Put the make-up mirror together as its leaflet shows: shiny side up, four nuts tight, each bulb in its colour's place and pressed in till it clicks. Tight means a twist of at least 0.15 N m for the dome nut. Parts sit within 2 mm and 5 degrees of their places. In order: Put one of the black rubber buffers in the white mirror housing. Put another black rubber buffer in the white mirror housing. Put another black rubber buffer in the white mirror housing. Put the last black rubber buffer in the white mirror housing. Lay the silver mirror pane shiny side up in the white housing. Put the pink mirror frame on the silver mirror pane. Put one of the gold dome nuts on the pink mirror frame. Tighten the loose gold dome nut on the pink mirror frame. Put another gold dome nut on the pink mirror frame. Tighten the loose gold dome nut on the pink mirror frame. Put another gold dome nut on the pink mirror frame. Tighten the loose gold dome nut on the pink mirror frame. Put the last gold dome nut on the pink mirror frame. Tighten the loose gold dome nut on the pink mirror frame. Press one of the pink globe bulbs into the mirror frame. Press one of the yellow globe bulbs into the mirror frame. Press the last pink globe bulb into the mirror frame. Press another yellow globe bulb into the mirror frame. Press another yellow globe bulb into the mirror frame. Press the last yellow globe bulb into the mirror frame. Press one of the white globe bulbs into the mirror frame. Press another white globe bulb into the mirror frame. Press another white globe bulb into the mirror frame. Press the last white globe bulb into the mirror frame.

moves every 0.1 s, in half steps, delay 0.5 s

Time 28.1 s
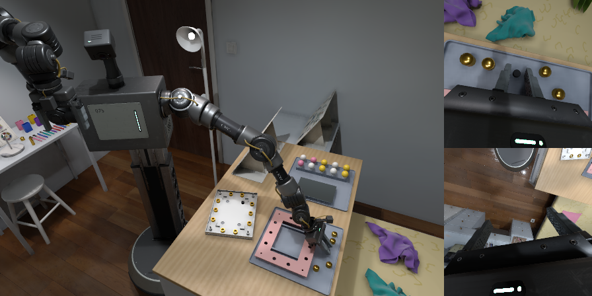C536 R372612436500600500600500500110e319545484 L597773428557577470453500412028e529671477

hold
hold
hold
L500476500
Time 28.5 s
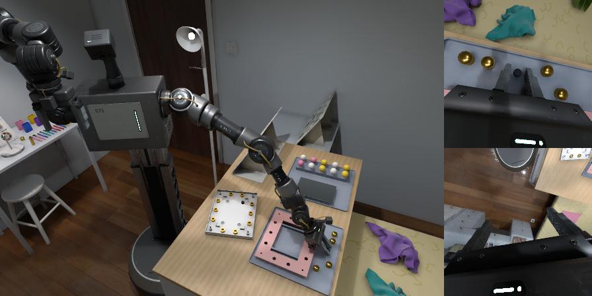C536 R372612436500600500600500500110e319545484 L597773428557577470453500412026e529671477

L498452501500498500500
L483428508499494502500
L463420514501490504500
L438432526500480506500
L418450533502472509500
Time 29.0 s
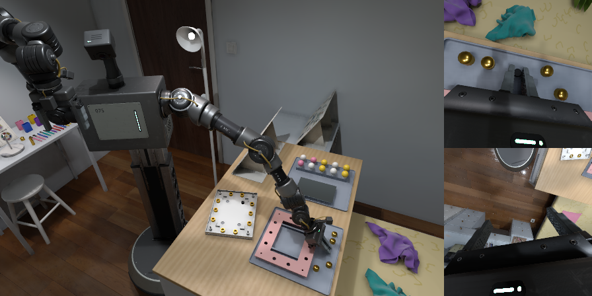C536 R372612436500600500600500500110e319545484 L597772428557577470453500412015e530669477

L405470535502468509500
L402482537502466509500
L397492539502464507500e495492480
L397496539504464507500
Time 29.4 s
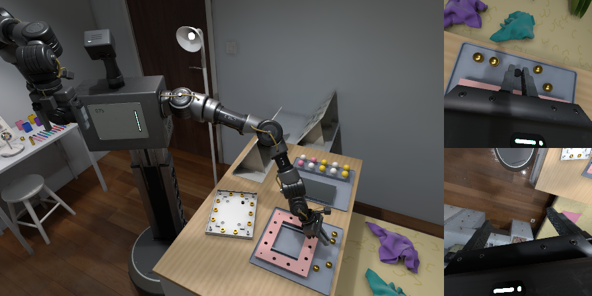C536 R372612437500600500600500500110e319544484 L590757431557578475461499408015e538652486

L397498539505464505500
L397502541503462505500
L399502540503462503500
L397504539504462501500e468520431
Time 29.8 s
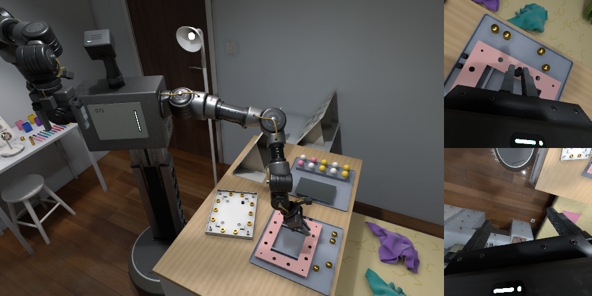C536 R372612436500600500600500500110e319544484 L569752439557581488483498401015e540648488

L395504541504462499500e458512415
L395502541504462499500e449504409
L394502543505462497500e442500404
L397504541505464497500e434496404
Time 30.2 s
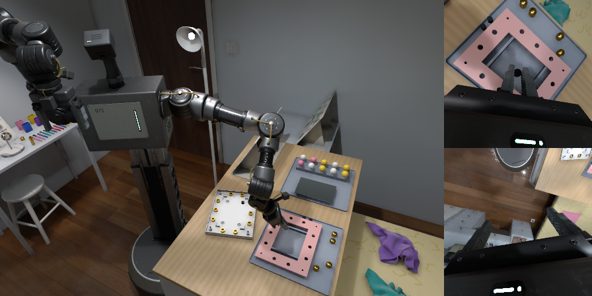C536 R372612436500600500600500500110e319544484 L548752447555584504509498400015e536650480

L394506543505462497500e425498406
L397508541505462495500e416502409
L397512541506464493500e415510420
L397516541506464493500
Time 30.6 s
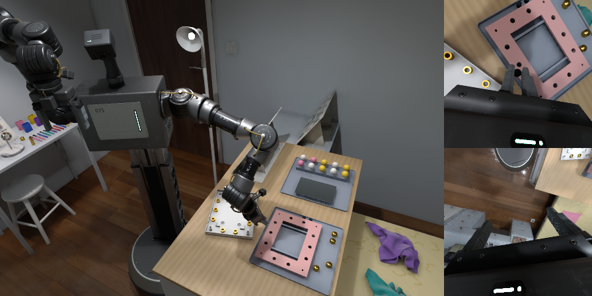C536 R372612436500600500600500500110e319544484 L529752454552583517531500405015e530652467

L401522540506466493500
L409528536506468493500
L427528529504474495500
L448524521503482497500
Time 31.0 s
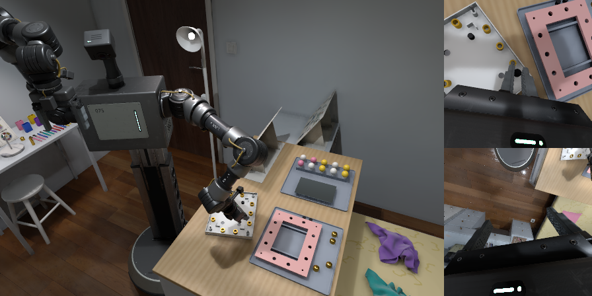C536 R372612436500600500600500500110e319545484 L505754464548581534557501418015e510652444

L472514511
hold
hold
hold
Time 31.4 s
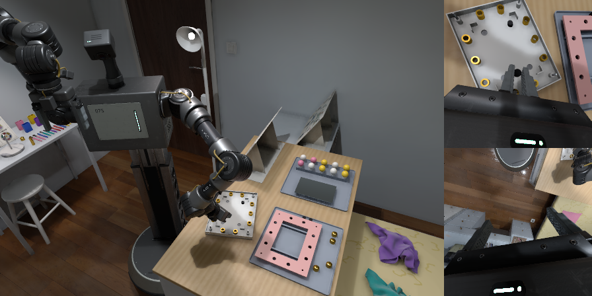C536 R372612436500600500600500500110e319545484 L487759471543577547573500432015e498662438

L500520500
L500542500
L500548500
L500542500e481526501
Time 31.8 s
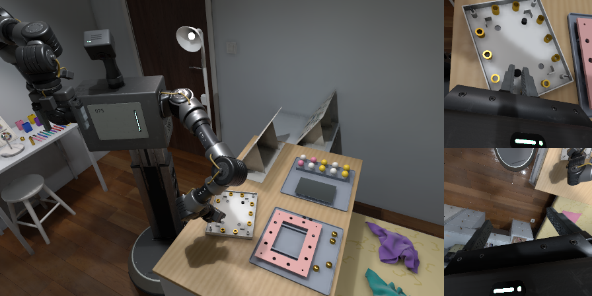C536 R372612436500600500600500500110e319545484 L484761472542577549576500435015e496664437

L500526500
L500512500
L500506500
L500506500
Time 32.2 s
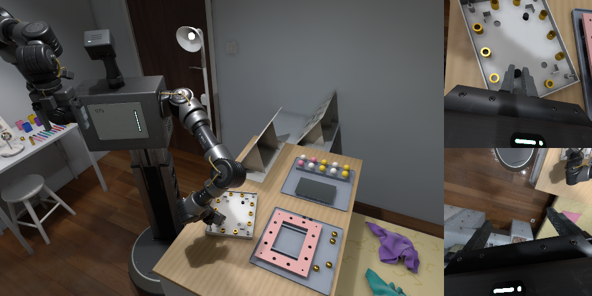C536 R372612436500600500600500500110e319545484 L484767472542576549576500435015e494669438

L500508500
L500506500
L500504500
hold
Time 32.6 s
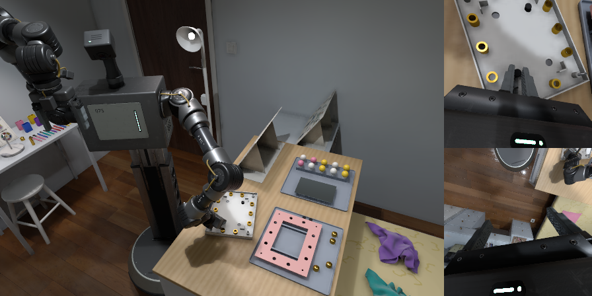C536 R372612436500600500600500500110e319545484 L484771472542577549576500435015e492671438

hold
hold
L500502500500500500515
L500502500500500500509
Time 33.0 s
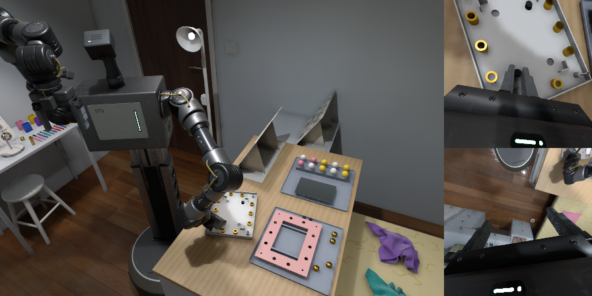C536 R372612436500600500600500500110e319545484 L484772472542576549576500435015e492672438

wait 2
L502498501
L502480501
L504456501
L516434501
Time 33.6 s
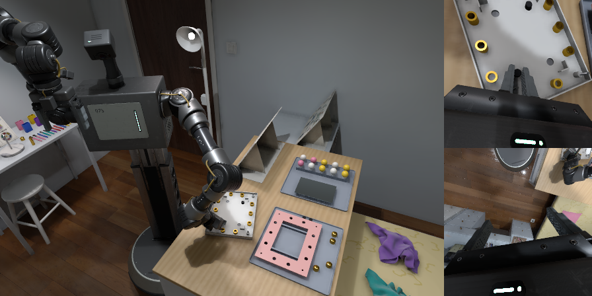C536 R372612436500600500600500500110e319545484 L484772473542576549576500435020e491672438

L535424500498502501500
L562434501497504503500
L587454502497506503500e577440536
L599474501499508504500
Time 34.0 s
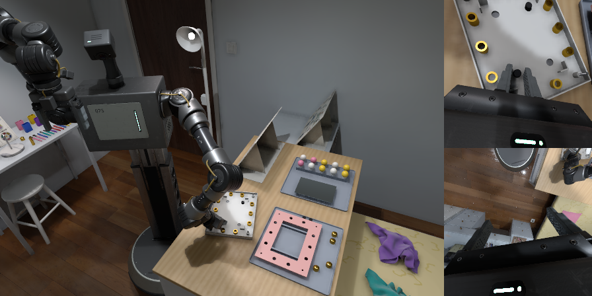C536 R372612436500600500600500500110e319545484 L484771473542576549576500435024e492671438

L604484500498508506500
L604490500496508505500
L604494500495508503500
L604496500495510503500e555472563
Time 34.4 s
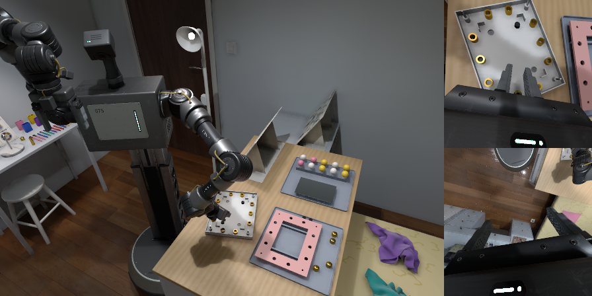C536 R372612436500600500600500500110e319545484 L493756472542578546574500433024e507656442

L606498501497510503500e554478572
L602500498496508505500e554488582
L606500501495508503500e549500589
L604500500495510503500e542502587
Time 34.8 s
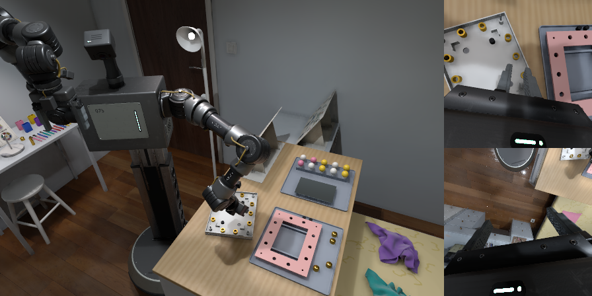C536 R372612436500600500600500500110e319545484 L512753472541580543571502429024e519650452

L606500501495510503500e532500576
L606502499495510505500e525500565
L604504499495510503500e520498555
L602508498495508503500e513506543
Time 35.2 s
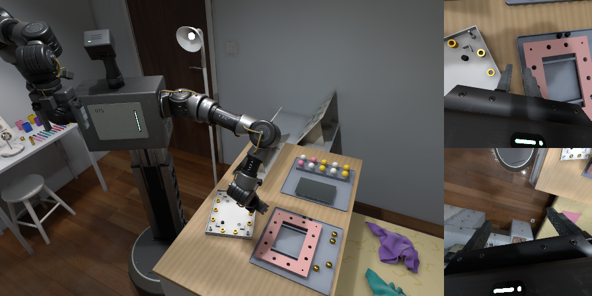C536 R372612436500600500600500500110e319545484 L534752472541583539566502425024e531646468

L602512498495508503500
L598518499495508503500
L590522499495510503500
L570522497495508503500
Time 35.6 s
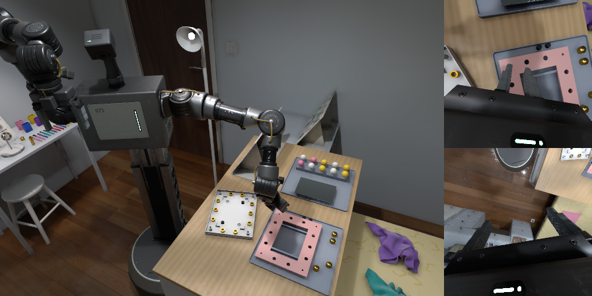C536 R372612437500600500600500500110e319544484 L556753472541585534561502421024e539645484

L549518497
L522512496498502499500
hold
hold
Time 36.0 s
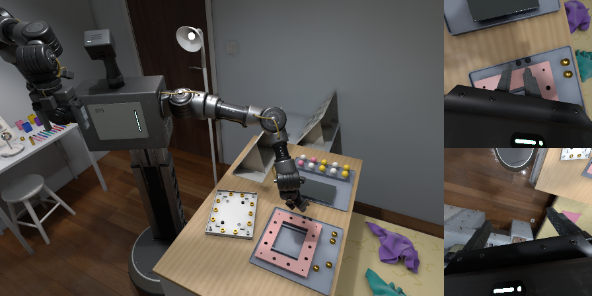C536 R372612437500600500600500500110e319545484 L581756473541587528556501417024e540648489

hold
L500500500
hold
L500510500
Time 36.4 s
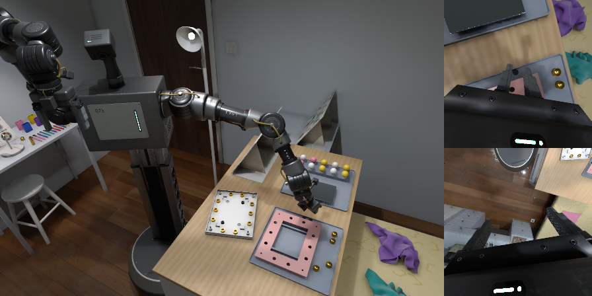C536 R372612436500600500600500500110e319545484 L589759472541588526554500416024e539651487

L498526499
L498540499
L498552499
L500552500
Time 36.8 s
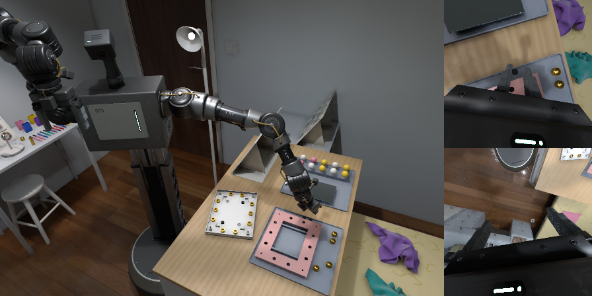C536 R372612436500600500600500500110e319545484 L589759472541588526554500416024e539651487

L498542499
L498528499
L500512500
hold
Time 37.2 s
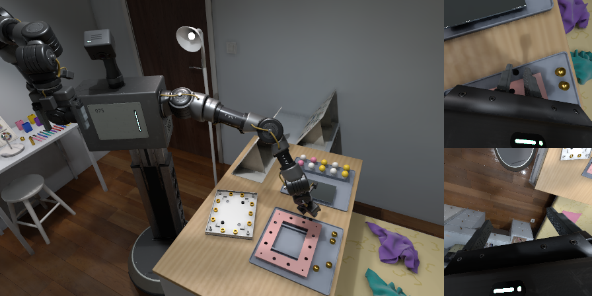C536 R372612436500600500600500500110e319545484 L589767472541588526554500416024e536657483

hold
L498500499499500502487
hold
hold
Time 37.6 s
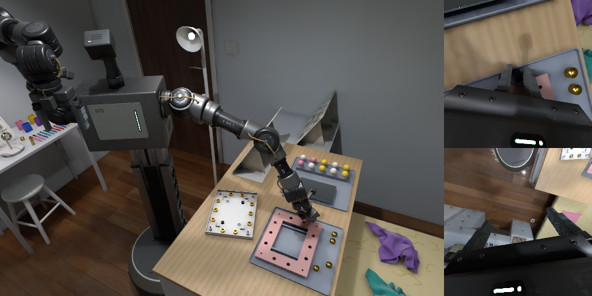C536 R372612436500600500600500500110e319545484 L589773472541587526554500416024e534663481

hold
hold
hold
hold
hold
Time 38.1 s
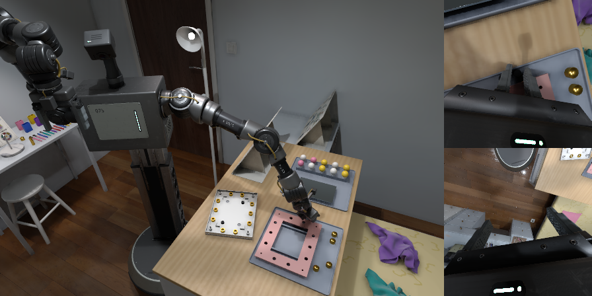C536 R372612436500600500600500500110e319545484 L589773472540588526554500416023e534663481

L500476500
L498452501
L483428501500496500500
L463420500499490502500
L436426498497478503500e521440529
L413446498497466503500e511462520
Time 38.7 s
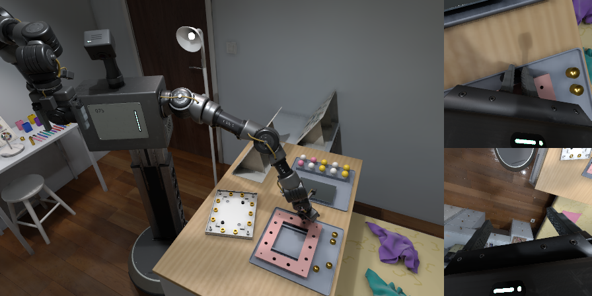C536 R372612436500600500600500500110e319545484 L589773472540588525554500416015e534663481

L397468496497460503500e503480503
L393486496498460506500
L389496495498460506500
L387500497499458504500
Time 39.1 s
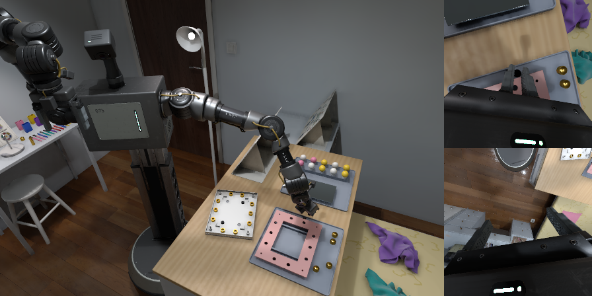C536 R372612436500600500600500500110e319545484 L585760472539588526556499417015e539651488

L385502496499458502500
L387504497501458502500
L387506497503458503500
L385506496504458501500e484514460
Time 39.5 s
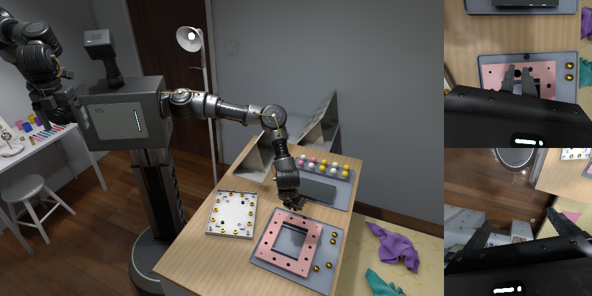C536 R372612436500600500600500500110e319545484 L563752471528590533577499437015e540645489

L387510497506460502500e481516457
L388516497506460502500e480522461
L393524496506462500500e476528460
L403532497506464500500e472524452
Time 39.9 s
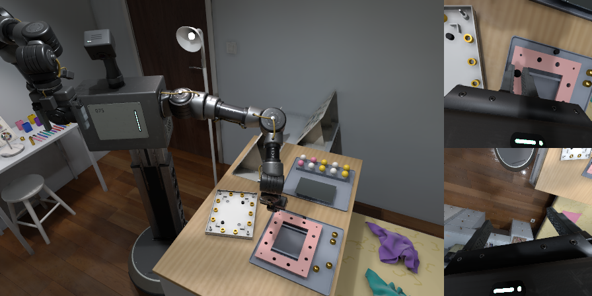C536 R372612437500600500600500500110e319545484 L540752471517591539592499462015e538648484

L424532497504472499500e475518457
L449526498504482501500
L473516501502490501500
hold
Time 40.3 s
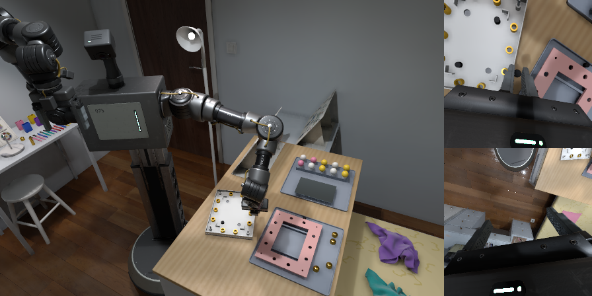C536 R372612436500600500600500500110e319545484 L517755470505589545599500489015e534652475

hold
hold
L500520500
L500538500
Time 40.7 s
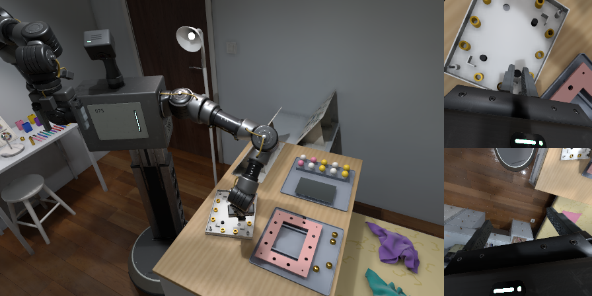C536 R372612436500600500600500500110e319545484 L503761469497588548600500507015e530656469

L499546502
L502540501
L500526500
L500512500
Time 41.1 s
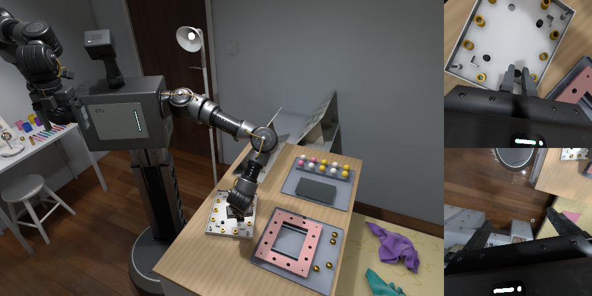C536 R372612437500600500600500500110e319545484 L502761469496588548600500508015e530657469

L499506502
L500506500
L500506500
L500506500
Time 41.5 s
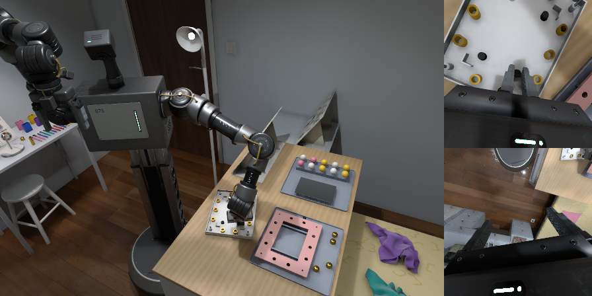C536 R372612436500600500600500500110e319545484 L503770469497588548600500508015e527662467

L500504500
L500502500
hold
hold
